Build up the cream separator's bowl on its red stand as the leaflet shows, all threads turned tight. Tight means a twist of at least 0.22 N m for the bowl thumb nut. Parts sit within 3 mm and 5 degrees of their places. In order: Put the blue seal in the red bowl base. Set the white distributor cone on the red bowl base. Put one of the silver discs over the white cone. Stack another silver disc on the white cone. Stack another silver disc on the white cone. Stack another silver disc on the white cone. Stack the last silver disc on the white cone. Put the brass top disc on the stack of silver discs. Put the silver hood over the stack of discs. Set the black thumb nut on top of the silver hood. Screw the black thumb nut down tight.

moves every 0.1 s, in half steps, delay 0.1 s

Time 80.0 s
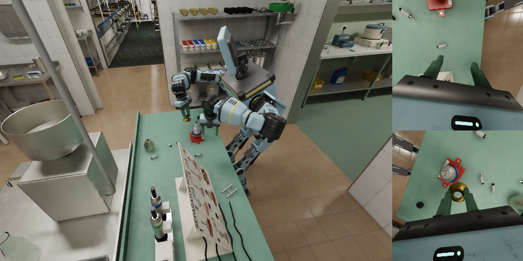C538 R486672507521597487448499415029e487635588 L518673455501600508599500487066e586629413

R564506491500468500500e506500483 L519496456497500500500
R531530497500482497500e500514494
R507532501500492497500e496520496 L500498497
R499518501
hold
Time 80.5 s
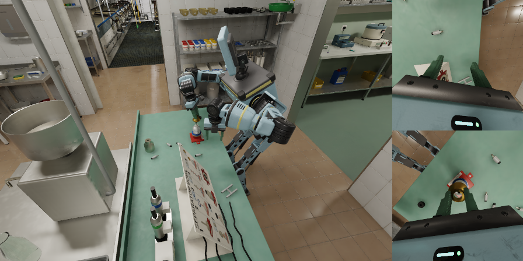C538 R497676506523597492466500406029e487637586 L521672447501600507599500487066e590631412

hold
hold
hold
R497518500
R497534497
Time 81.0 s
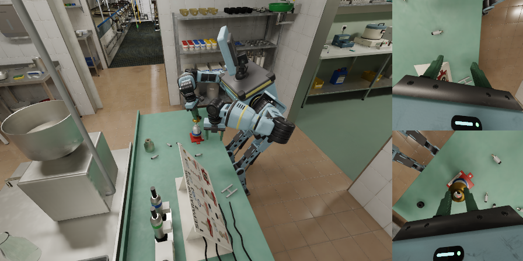C538 R497678505523597492466500406029e487638586 L521672447501600507599500487066e589631412

R499546499
R500546500
R500536500
R500526500
R500520500
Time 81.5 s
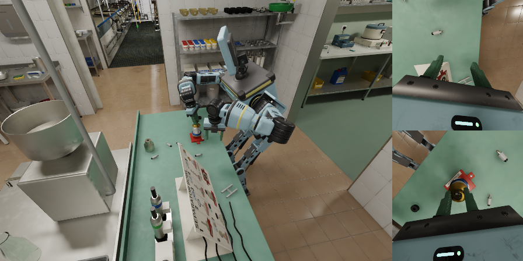C538 R497687505523597492466500406029e486644586 L521672447501600507599500487066e589631412

R500518500
R500512500
hold
hold
hold
R500498500500500500517 L470504510504484501496
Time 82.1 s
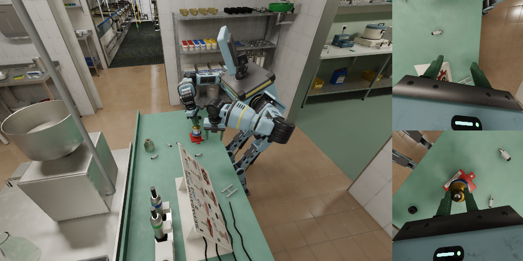C538 R497690505523597492466500406029e485645586 L521672447501600507599500487066e589631412

R500494500 L439510521507468501500
R499470501 L412516528508454503500
R499442504500500500510e506460500 L399518532510446504500
R501426516501496504500e506452506 L395516533511444506500
R503434534501492507500e500462523 L392516533513442507500
